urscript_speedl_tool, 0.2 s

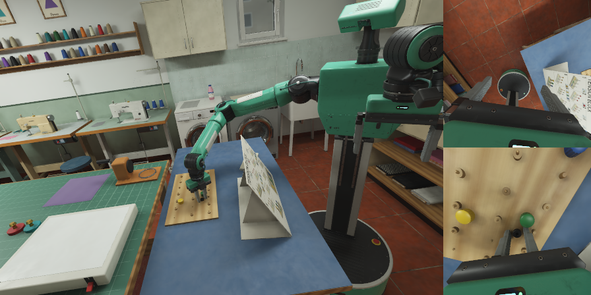R -182 668 831, 0 100 0, 82 0 57, 28. L 340 258 417, 0 100 0, -86 0 50, 110. Base. Camera 1511, -5 44 90, 99 12 0

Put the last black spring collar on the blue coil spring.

speedl(in_tool([-0.001, 0.001, 0.003, 0.02, -0.01, 0.02]), a=5) # right
rq_move(190) # right
speedl(in_tool([0.000, 0.000, 0.000, 0.00, 0.00, 0.00]), a=5) # left
rq_move(0) # left
set_base([0.000, 0.000, 0.00])
